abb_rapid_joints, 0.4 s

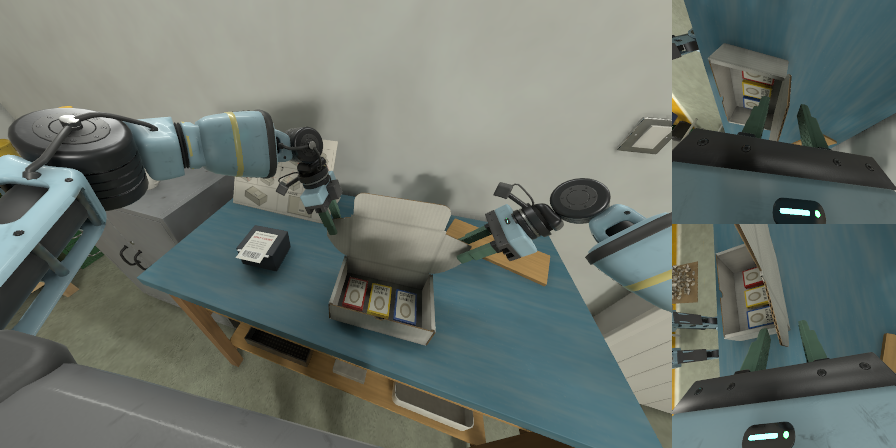R joints 83 45 -58 83 104 -78 -53, 553 -200 177, 3 64 -77, 100 -8 -3, 40. L joints 121 25 -113 73 -55 66 -56, 572 107 187, -5 -35 -94, 100 -7 -2, 40. Torso joints 475. Base. Camera 149 17 563, 74 15 -66, 20 -98 0
T_ROB_R: MoveAbsJ [82.7,44.8,-57.9,83.4,103.8,-78.3,-53.1], vmax, fine, tool0;
T_ROB_R: g_MoveTo 40.5;
T_ROB_L: MoveAbsJ [121.1,25.0,-113.3,73.2,-54.5,66.1,-55.7], vmax, fine, tool0;
T_ROB_L: g_MoveTo 40.2;
Set_torso [474.8];
Set_base [0.0,0.0,0.0];

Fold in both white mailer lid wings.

T_ROB_R: MoveAbsJ [82.2,44.5,-58.0,83.4,103.4,-77.8,-53.0], vmax, fine, tool0;
T_ROB_R: g_MoveTo 0.5;
T_ROB_L: MoveAbsJ [120.5,25.3,-113.2,73.5,-54.7,65.2,-55.9], vmax, fine, tool0;
T_ROB_L: g_MoveTo 0.2;
Set_base [0.1,-0.2,0.0];
